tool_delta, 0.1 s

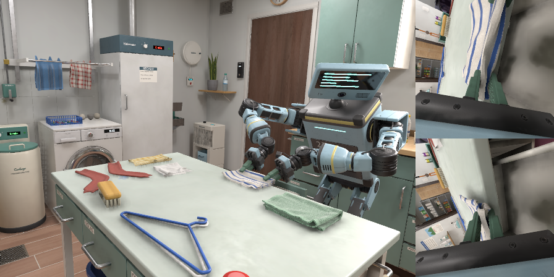R 181 427 1353, -64 50 -59, 38 87 33, 16. L 273 430 1246, -82 48 -30, 39 87 31, 18. Base. Camera 1300, 1 20 98, 100 -3 0

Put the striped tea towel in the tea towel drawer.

R500497497500500500492 L501494498501500500491 B500500500
